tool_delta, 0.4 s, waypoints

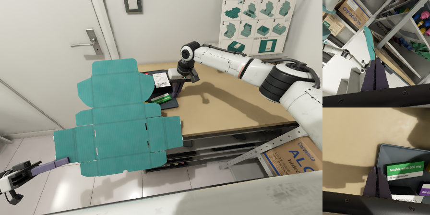R 78 494 472, -14 99 6, -97 -12 -23, 4. L -388 529 136, 93 4 38, -26 79 55, 2. Base. Head -8 52. Camera 1352, 0 79 61, 100 0 0

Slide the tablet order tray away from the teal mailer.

R527427493503502500496 L500499501500500500498 B500500499 E499500
